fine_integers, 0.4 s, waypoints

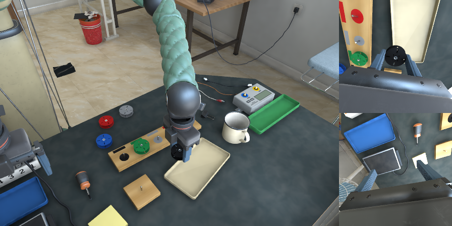R 774 10 211, 0 0 -100, 0 100 0, 110. L 804 413 77, -1 0 -100, 100 5 -1, 53. Camera 1193 124 695, -61 39 -69, 53 85 1
77395,1029,21098,-7,-31398,35,11000,80404,41308,7680,-21621,-22715,41,5336

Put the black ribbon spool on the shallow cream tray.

77414,1040,21077,-7,-31406,19,11000,84282,46104,4320,-21625,-22724,-51,5061
